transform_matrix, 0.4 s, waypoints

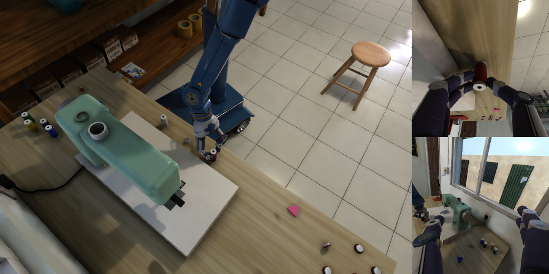R 556 -71 461, 56 82 -10, 81 -52 27, 126, tips 0 -75 146, 12 74 147, -12 74 147. L 400 569 50, 1 42 -91, -100 3 0, 20, tips 0 19 145, 12 -18 147, -12 -18 146. Camera 709 879 813, -36 -41 -84, -78 62 3
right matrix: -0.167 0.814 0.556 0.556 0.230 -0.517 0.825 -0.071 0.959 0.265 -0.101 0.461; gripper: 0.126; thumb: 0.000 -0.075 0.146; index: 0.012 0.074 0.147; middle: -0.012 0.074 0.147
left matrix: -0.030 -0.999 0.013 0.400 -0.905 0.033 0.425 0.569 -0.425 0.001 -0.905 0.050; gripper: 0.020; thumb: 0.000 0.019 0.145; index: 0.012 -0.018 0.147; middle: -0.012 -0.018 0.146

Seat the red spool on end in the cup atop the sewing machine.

right matrix: -0.167 0.813 0.558 0.556 0.230 -0.518 0.824 -0.071 0.959 0.266 -0.101 0.461
left matrix: -0.032 -0.999 0.007 0.400 -0.904 0.033 0.426 0.569 -0.426 0.007 -0.905 0.070; gripper: 0.005; thumb: 0.000 0.008 0.141; index: 0.012 -0.009 0.144; middle: -0.012 -0.009 0.143
